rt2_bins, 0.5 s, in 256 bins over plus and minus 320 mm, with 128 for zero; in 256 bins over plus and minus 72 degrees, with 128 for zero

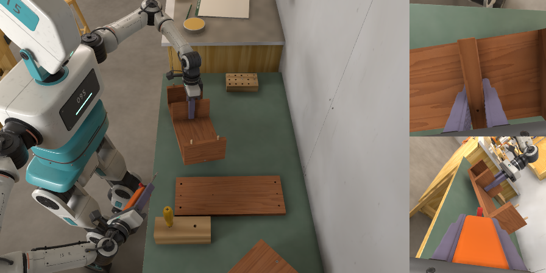R 382 -123 151, 1 96 -28, 72 19 67, 42. L 391 311 77, 0 -16 -99, -52 84 -13, 18. Base. Camera 761 -621 1180, -20 59 -78, 95 30 -1

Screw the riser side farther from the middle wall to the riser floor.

0 128 128 128 128 128 128 191 131 146 122 140 130 173 255 128 128 128
